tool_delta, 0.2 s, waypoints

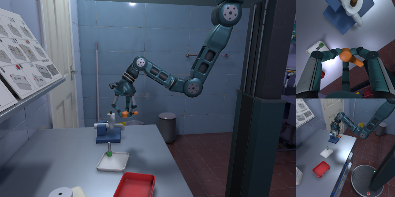R -103 300 926, 0 100 1, 92 0 38, 29, tips 0 -22 151, 20 11 151, -20 11 152. Base. Camera 458, 0 24 97, 100 -1 0

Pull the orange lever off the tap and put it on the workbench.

R476511544500499493485t500528484i465479473m535479473 B500500500
